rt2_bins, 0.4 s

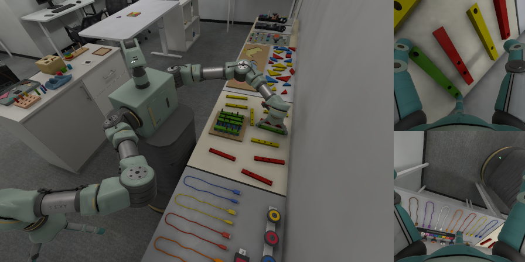R 165 -587 197, 0 0 -100, 0 100 0, 142, tips 0 -108 127, 96 55 129, -96 55 129. L 605 370 32, -3 51 -86, -5 86 51, 142, tips 0 91 141, 82 -47 140, -82 -47 139. Base. Camera 621 -488 838, -36 55 -75, 87 49 -5

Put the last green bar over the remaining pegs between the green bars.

0 128 128 128 128 128 128 0 128 128 128 128 128 128 128 128 128 127 127 128 128 128 128 0 128 124 129 129 127 127 127 128 127 128 128 128
